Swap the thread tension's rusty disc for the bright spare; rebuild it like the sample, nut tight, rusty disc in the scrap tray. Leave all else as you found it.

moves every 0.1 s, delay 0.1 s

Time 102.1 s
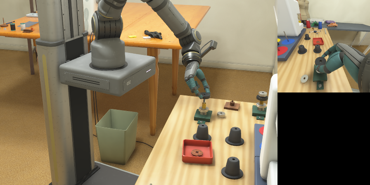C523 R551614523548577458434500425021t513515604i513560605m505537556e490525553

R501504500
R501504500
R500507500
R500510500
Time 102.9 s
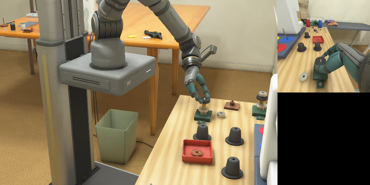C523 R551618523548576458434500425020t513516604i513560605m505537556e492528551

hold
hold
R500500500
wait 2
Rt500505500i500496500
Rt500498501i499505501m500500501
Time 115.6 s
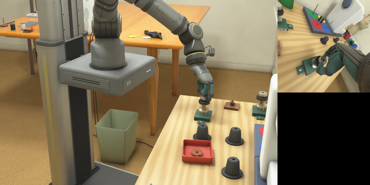C523 R552618523500600501517501402013t514521591i515555591m505538553e477528546

R500500500499576501500e553529496
R500500500500576501500
R500501500500576502500
R500501500500576502500
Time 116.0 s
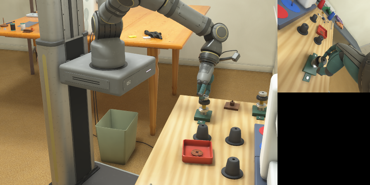C523 R552618523501600501440501420013t513521591i515555591m505538553e493535545

R500501500500577502500
R500501500500577501500
R501500500500577501500
R501500500500576501500
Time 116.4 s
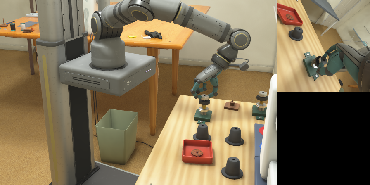C523 R552618523501600500400501491013t513521591i515555591m505538553e504546544

R501501499500576501500
R500500499501576501500
R500500499501577500500e475510480
R500501498501577500500e459506475
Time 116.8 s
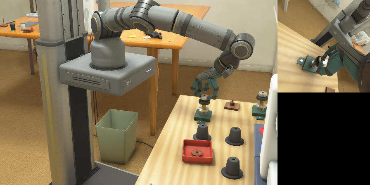C523 R552618523500600500425500567013t513521591i515555591m505538553e506555542

R500501498501577500500e444507471
R500501498501577501500e429510472
R500500498501577500500e421513475
R500499498501577500500e418507484
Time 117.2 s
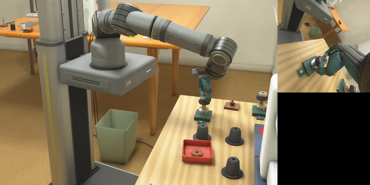C523 R552619523499600499498501600013t513522591i515555591m505538553e491557534

R500499498501577499500
R500498498501576499500
R499499498501568498500e447469512
R498499498501557498500e461471514
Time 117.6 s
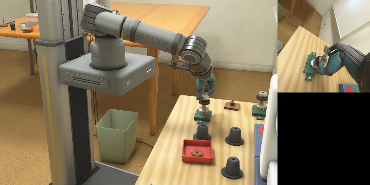C523 R552619523499600499572502569012t514522591i515556591m505538553e467555530

R498499499501538498500
R499499499501521499500
hold
hold
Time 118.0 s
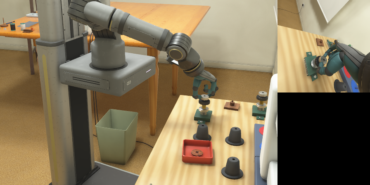C523 R552619523500600500594500534012t514522591i515556592m505538553e458547534

hold
hold
R499499499500499500500t501505498i501493497
R499499499500498500500t500502499i500497499
R499499499500497500500t500499500i500501500
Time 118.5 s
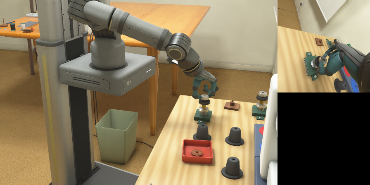C523 R552619523500600500594500534012t514522591i515556592m505538553e458547534

R499499499500496499500t500498500i500501500
R500499499500491499500t500497500i500501500e500513495
R500499499500484500500t500497500i500502500
R500499499500471500500t499495500i499505499m500500501
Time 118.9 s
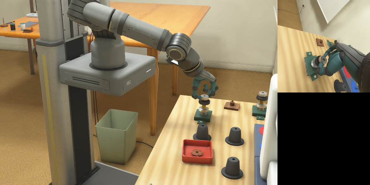C523 R552618523500600500592500540016t514520591i514559592m505538553e458551533

R500500500500459500500t499494500i499508499m500499505
R500500500500446500500i499505500
R500501500500438500500t500498500m500500505
R501500500500432500500m500500505
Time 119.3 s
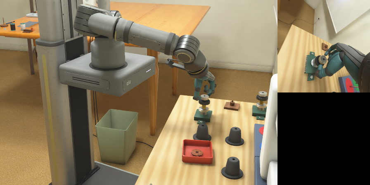C523 R552618523500600500571500570024t513514591i513565591m505537557e464557530

R500500501500430500500
R500500501501429500500m500499503
R500500501500428501500
R500500501500428501500m500500501
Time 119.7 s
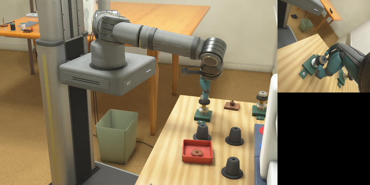C523 R552618522501600500505500600025t513514591i513565592m505537562e484564530

R501499501500428501500e552491525
R501498501500429501500e542479526
R501497500499429501500e532467526
R500497500499429500500e520462522
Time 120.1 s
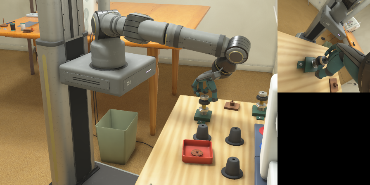C523 R552619523501600500426500567025t513514591i513565592m505537562e503560539

R499498499500428500500e509458520
R499499499500428501500
R499499499500428501500
R499499500500429501500
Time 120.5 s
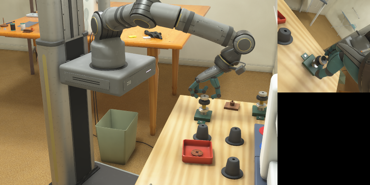C523 R552618523501600500400501495025t513514591i513565592m505537563e505547544

R499499500500429500500
R500499501500429500500
R500499501500428500500e462466503
R500500501500428500500
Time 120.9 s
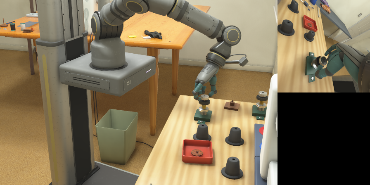C523 R552618522501600500425500434025t513514591i513565592m505537563e498539545

R499500501500428500500
R499500502500429500500e451475506
R499500502500430500500
R499500502499437500500
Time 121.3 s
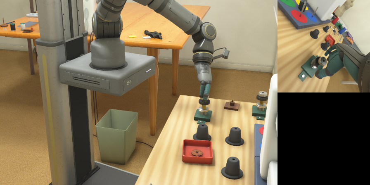C523 R552618522500600500494500400025t513514591i513565592m505537563e485529547

R499499502499446500500e462492502
R500499501500464500500
R500499500500480500500
hold
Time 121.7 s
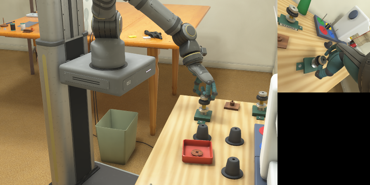C523 R552618523500600500555500417025t513514591i513565592m505537563e471525548

R500500500
hold
hold
Rt500502500i500497500
Rt501505500i501495500
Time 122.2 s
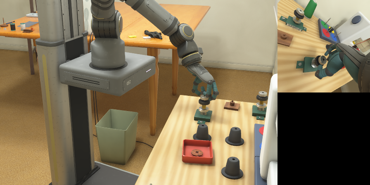C523 R552618523500600500559500419025t513514591i513565592m505537563e471525548

Ri501495500
Ri501495500
Ri500495500
Rt500501500i500495500
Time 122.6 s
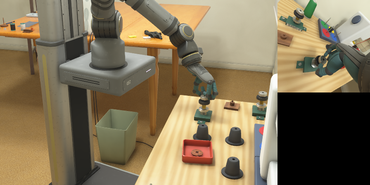C523 R552618523500600500559500419017t514518591i514559592m505537563e471525548

Rt500503500i501495500
Rt500504500i500500499
Rt500504500i500501499
Rt500500499i500497499
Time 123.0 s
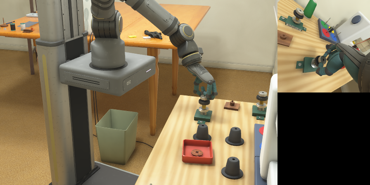C523 R552618523500600500559500419013t514521590i514557592m505537562e471525548

Rt500502498i501493498m500500498
Rt501505498i502490497m500500497
R500500500500501500500t501507498i502490496
R500500500500508500500t501508498m500500497
R501501501501517500500
R501501500501530500500m500500497
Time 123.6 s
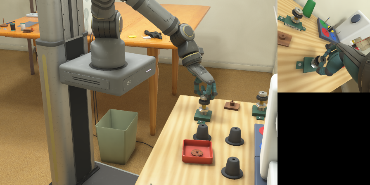C523 R552618523500600500555500417012t514522590i515555592m505537559e471526548

R501501500500542500500e529507498
R501501500500555500500
R501501500500563500500m500500498
R501501500500569500500e548524494
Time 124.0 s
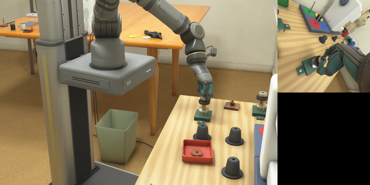C523 R552618523500600501512501401012t514522591i515555592m505537556e479527547

R501501500500571501500
R501501500500572501500m500500498
R501501500500572502500
R500501500500572502500
